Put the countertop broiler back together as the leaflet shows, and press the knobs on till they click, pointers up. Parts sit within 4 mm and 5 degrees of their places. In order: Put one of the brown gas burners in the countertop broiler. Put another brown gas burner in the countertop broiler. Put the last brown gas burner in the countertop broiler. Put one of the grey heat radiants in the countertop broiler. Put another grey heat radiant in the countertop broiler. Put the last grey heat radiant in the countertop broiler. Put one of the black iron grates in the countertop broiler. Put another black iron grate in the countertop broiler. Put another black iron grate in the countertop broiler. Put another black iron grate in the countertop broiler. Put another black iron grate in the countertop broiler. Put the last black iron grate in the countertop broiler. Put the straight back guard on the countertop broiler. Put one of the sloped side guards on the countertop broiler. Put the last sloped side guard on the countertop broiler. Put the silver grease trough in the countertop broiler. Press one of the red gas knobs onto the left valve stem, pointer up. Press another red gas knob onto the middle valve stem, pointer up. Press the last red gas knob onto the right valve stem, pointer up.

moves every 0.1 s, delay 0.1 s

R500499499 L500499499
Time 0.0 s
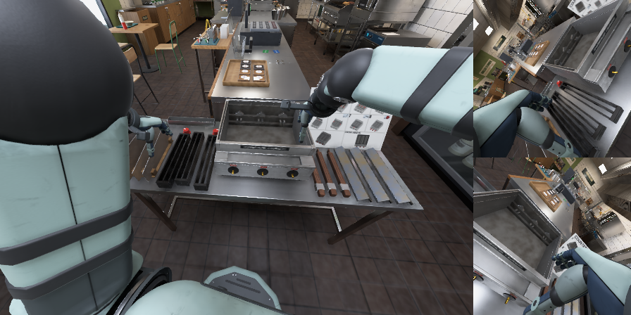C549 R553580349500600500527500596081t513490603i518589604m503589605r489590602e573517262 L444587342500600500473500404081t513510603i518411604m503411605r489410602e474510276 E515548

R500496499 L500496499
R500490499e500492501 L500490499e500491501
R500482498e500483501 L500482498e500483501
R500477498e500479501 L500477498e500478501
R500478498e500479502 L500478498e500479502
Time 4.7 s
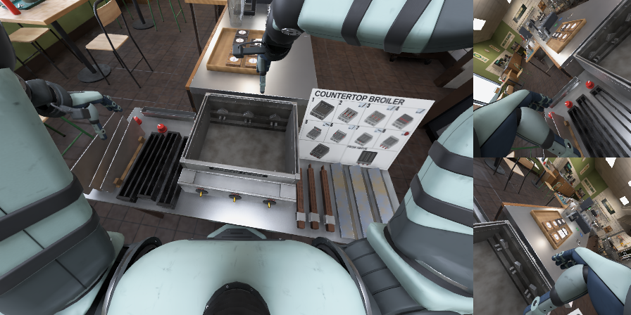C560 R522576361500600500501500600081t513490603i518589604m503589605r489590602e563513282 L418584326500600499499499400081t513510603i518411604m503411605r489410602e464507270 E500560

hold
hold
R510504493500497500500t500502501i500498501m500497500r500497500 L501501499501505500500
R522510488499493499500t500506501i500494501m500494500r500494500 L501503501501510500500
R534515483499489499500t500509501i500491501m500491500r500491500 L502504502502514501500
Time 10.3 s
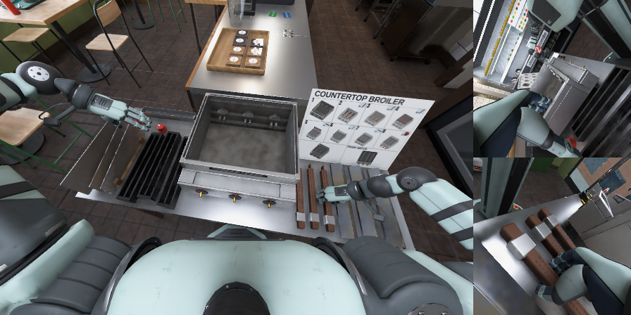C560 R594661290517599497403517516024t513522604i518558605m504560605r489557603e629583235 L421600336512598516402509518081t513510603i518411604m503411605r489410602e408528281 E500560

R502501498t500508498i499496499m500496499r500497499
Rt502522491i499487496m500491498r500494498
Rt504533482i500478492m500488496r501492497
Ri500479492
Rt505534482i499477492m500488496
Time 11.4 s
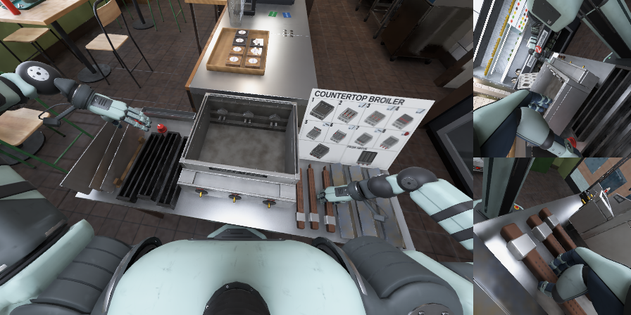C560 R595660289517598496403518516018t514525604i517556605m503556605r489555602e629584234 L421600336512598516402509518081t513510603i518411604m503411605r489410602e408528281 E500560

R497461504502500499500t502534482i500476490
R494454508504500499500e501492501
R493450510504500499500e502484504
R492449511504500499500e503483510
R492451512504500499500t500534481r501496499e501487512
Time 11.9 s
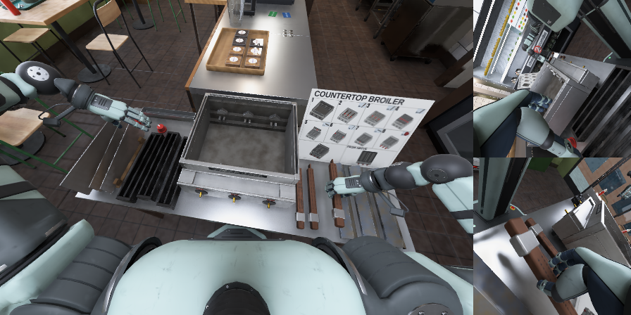C560 R593641293518598501403518517018t516526604i521556605m503556605r489555602e629581233 L421600336512598516402509518081t513510603i518411604m503411605r489410602e408528281 E500560

R492457511504499500500e500489512
R493463509503500500500e501486511
R493467508503500499500e502484510
R484468511e500482518
R473468515
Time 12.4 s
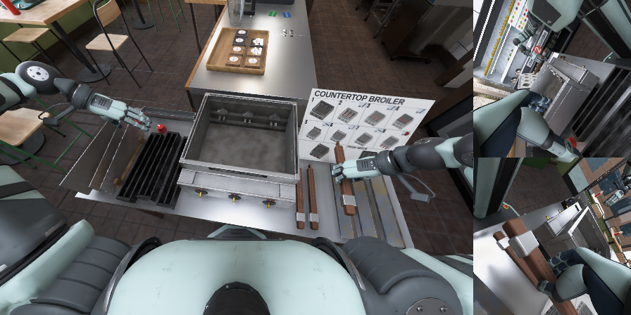C560 R590620299519598507403518518018t515526604i522556605m503556605r490556602e630574238 L421600336512598516402509518081t513510603i518411604m503411605r489410602e408528281 E500560

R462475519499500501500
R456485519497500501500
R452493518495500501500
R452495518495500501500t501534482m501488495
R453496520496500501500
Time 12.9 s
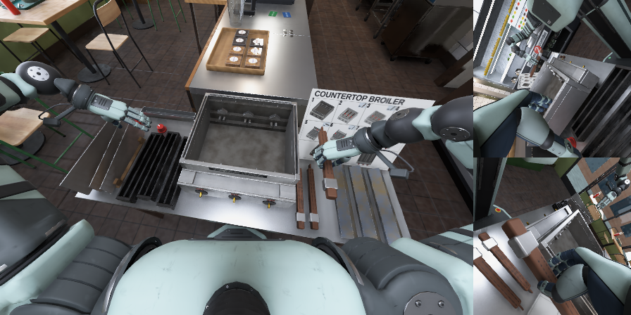C560 R571611308519598504403518517018t514525604i522556605m503556605r490556602e627564257 L421600336512598516402509518081t513510603i518411604m503411605r489410602e408528281 E500560

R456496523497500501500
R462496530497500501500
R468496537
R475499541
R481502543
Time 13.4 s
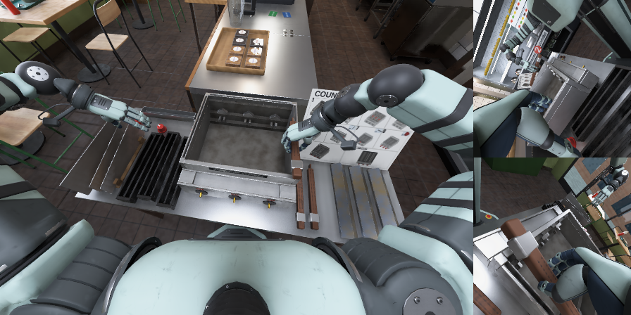C560 R549610323517598497403518516018t513525604i522555605m503556605r490556602e614556281 L421600336512598516402509518081t513510603i518411604m503411605r489410602e408528280 E500560

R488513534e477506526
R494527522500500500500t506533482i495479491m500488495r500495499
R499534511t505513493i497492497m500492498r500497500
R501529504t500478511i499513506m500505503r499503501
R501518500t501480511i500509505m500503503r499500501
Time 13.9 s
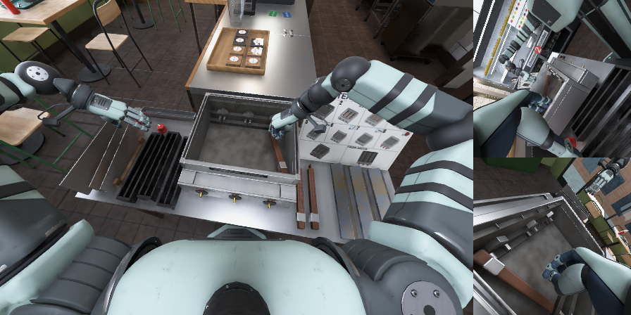C560 R543620339517598497403517516000t512551593i518540600m503546602r490550601e604558293 L421600336512598516402509518081t513510603i518411604m503411605r489410602e409527280 E500560

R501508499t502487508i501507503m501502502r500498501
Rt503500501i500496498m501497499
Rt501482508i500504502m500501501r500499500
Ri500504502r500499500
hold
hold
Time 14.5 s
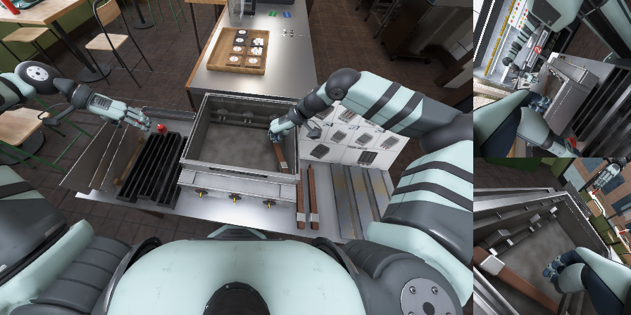C560 R543625339517598497403517516000t512548598i518545604m503546605r490549602e605561293 L421600336512598516402509518081t513510603i518411604m503411605r489410602e408527280 E500560

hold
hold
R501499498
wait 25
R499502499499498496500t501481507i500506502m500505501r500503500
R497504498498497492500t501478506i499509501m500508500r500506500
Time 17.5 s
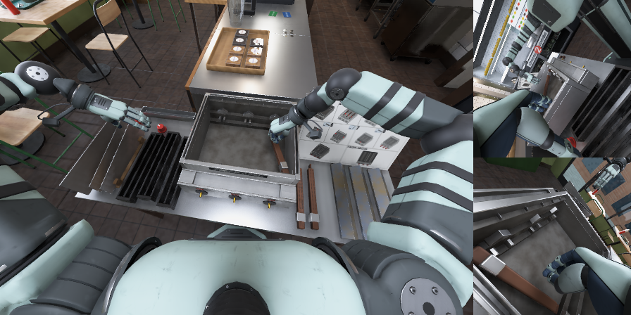C560 R543625339519598496403519515000t512547598i518545604m503546604r490549602e604560294 L421600336512598516402509518081t513510603i518411604m503411605r489410602e408527280 E500560

R495507498497496487500t501474506i500512501m500510500r500509500
R495509498497495484500t501479503i499512501m501512501r500509500
R494510497496494482500t500485501i500511501m501512501r500510500
R494510497496494482500t500491500i500508500r500508500e458485518
R494510497496494482500e454484516
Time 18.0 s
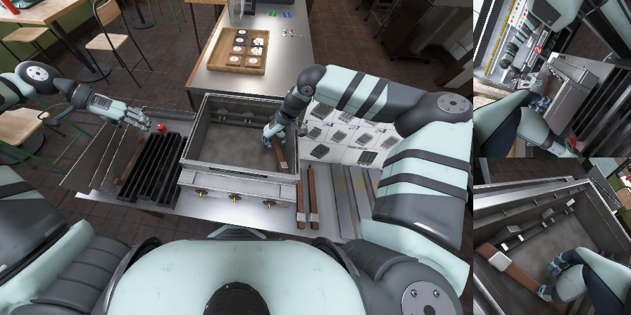C560 R541629338543590493410543505033t513517605i518562606m504562605r490562602e591556301 L421600336512598516402509518081t513510603i518411604m503411605r489410602e408527280 E500560

R495510497496494482500e452485513
R495511496496495482500e450490511
R496511496496495483500e449495509
R496511496496494483500e446497506
R496511497496494482500e444501503
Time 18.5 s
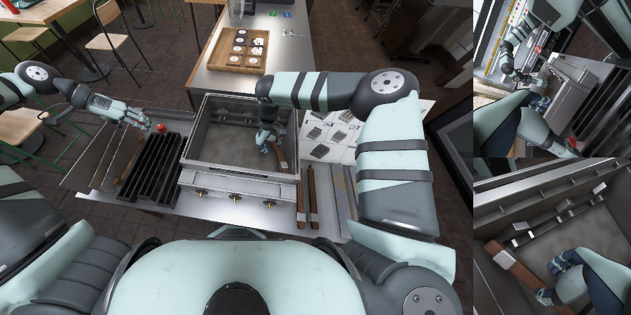C560 R539635337572569493431572490038t513514604i518565605m504565606r490565602e561549308 L421600336512598516402509518081t513510603i518411604m503411605r489410602e409527280 E500560

R496511497496495482500e443507500
R496512496496495483500e443512497
R496512496496494483500e445517493
R497511496497494483500e446522491
R497508497497495486500
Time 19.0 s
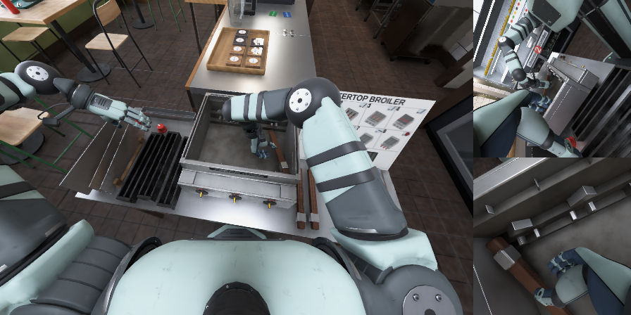C560 R537640336591542497459588479038t513514604i518565605m504565606r490565602e533555306 L421600335512598516402509518081t513510603i518411604m503411605r489410602e409527280 E500560

R498507497498496489500e468527493
R499504498499498493500e483522496
R501502498e492514499
Re499508501
R502500498500500500500
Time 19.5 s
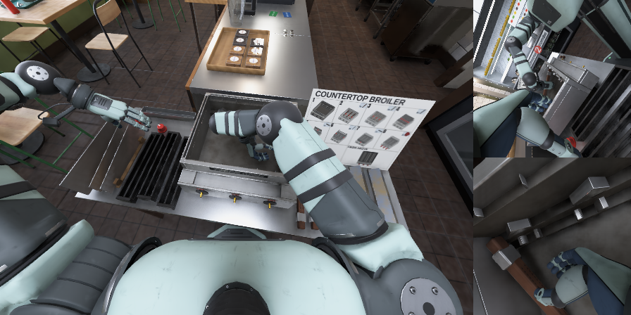C560 R536642335595532500469592475038t513514604i518565605m504565606r490565602e525564305 L421600336512598516402509518081t513510603i518411604m503411605r489410602e409527280 E500560

hold
R501499498
R502499498
R507501498500499499500
R513503498501499499500e504495501
R516503497e505493502
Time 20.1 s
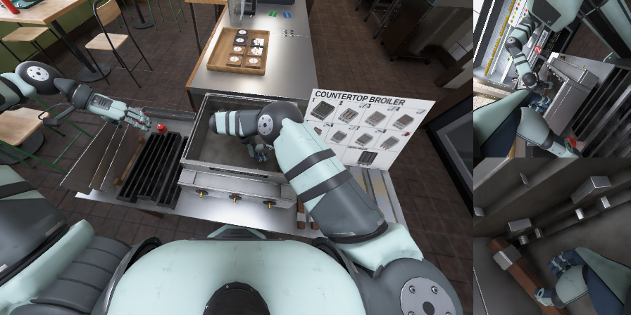C560 R537643335595531500470592475038t513514604i518565605m504565606r490565602e526564305 L421600336512598516402509518081t513510603i518411604m503411605r489410602e409527280 E500560

R516502497e508494503
R514503498500500500500e506497502
R512503499e503499501
R510503499
R509502499
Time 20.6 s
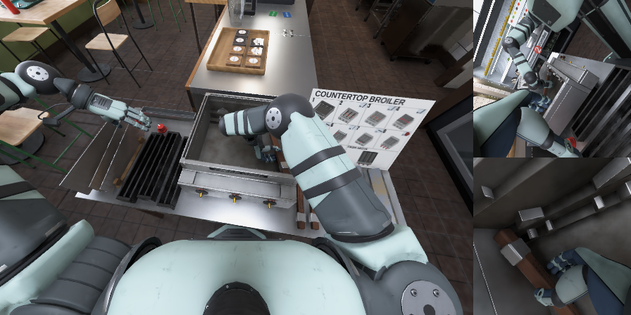C560 R544644335595530501471592475038t513514604i518565605m504565606r490565602e529560306 L421600336512598516402509518081t513510603i518411604m503411605r489410602e409527280 E500560

R507501499
hold
hold
Rm499501500
R501500498t500502500i500498500m499498500r500498500
Rt500506500i500495500m500494500r500495500
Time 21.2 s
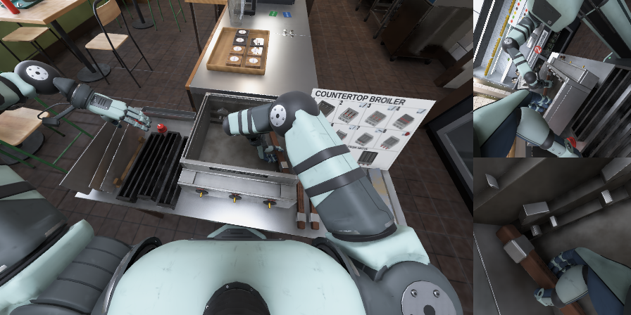C560 R547645335595530501471592475037t513514604i518565605m503564605r490565602e531559307 L421600336512598516402509518081t513510603i518411604m503411605r489410602e409527280 E500560

Rt500509500i500491500m500491500r500492500
Rt500511500i500490500m500490500r500490500
Rt500498500i500489500m500492500r500489500
Ri500494500m500494500r500495500
Rt500503499i500499499m500499499r500499500
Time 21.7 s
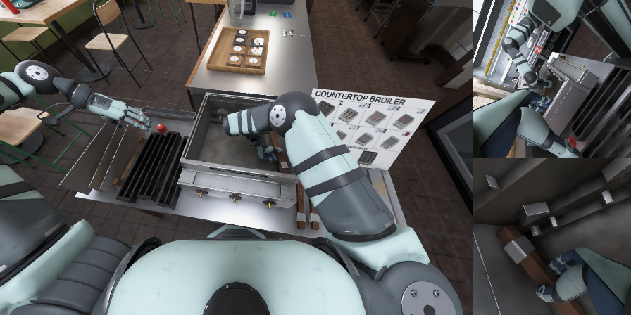C560 R547645335595530501471592475023t512516605i518552606m503552606r489553603e531559307 L421600336512598516402509518081t513510603i518411604m503411605r489410602e409527280 E500560

Rt502521495i499494497m500497498r500498499
Rt503535488i499485494m500493496r500496499
Rt505541480i499479490m501488494r501494498
Rt505540481r501493497
Ri499478490m501487494
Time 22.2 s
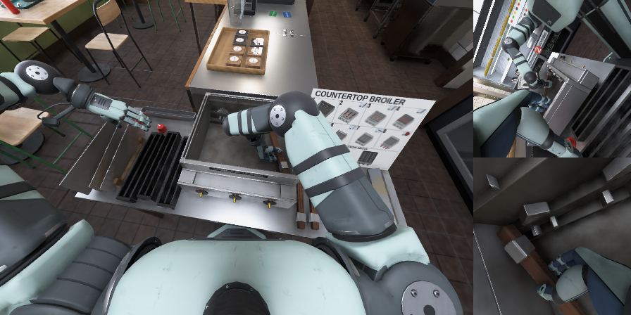C560 R547645335595530501471593475018t512521604i517552605m504552605r490553603e531559307 L421600336512598516402509518081t513510603i518411604m503411605r489410602e409527280 E500560

hold
Rt505540480i499479491m500488495r500494498
Rr500495498
R501499498
R500494499
R499488499
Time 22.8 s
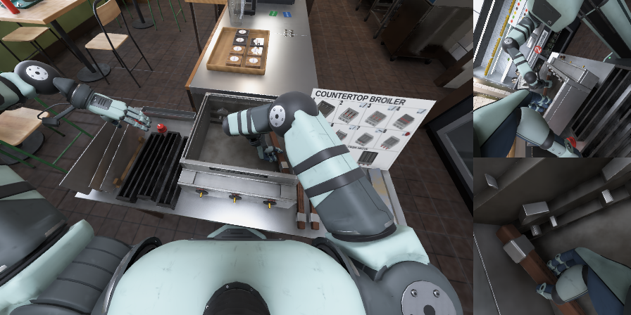C560 R547645335595530501471593475018t513521605i521551605m504552605r489553602e531559306 L421600335512598516402509518081t513510603i518411604m503411605r489410602e409527280 E500560

R499483500
R499481500
R497480501501501502500
R495481501501501505500t505538481i496478489m500487494
R493486502502502509500
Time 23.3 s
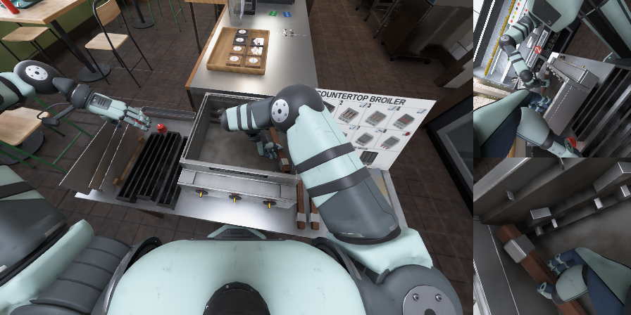C560 R545638335595531501470592476018t513522604i521552605m504552606r489553602e531554305 L421600335512598516402509518081t513510603i518411604m503411605r489410602e409527280 E500560

R492490502502503512500
R491492502502503515500
R489492502502504517500t502536482i501474488
R488492502502504518500
R488492502503504518500t500535482
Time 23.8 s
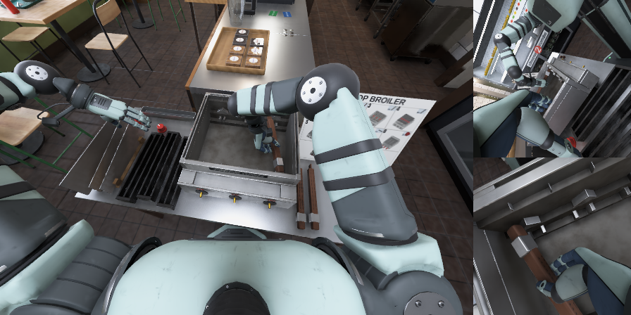C560 R539633337584555497446582481017t516523604i517555606m503552606r489551601e545544306 L421600335512598516402509518081t513510603i518411604m503411605r489410602e409527280 E500560

R488492502503504519500
R488492502502504519500
R489492502502505518500
R489493502503505518500e535505501
R488493502503504518500e535507500
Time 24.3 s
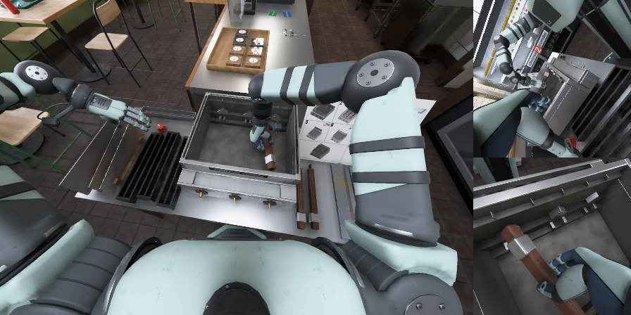C560 R532631339561579494421561489018t514523604i519554606m503553606r489553602e564543305 L421600335512598516402509518081t513510603i518411604m503411605r489410602e409527280 E500560

R489492502503504519500e533508498
R489492502502504519500e531509497
R489492502502504518500e529510496
R489493502503504518500
R489494501503504518500
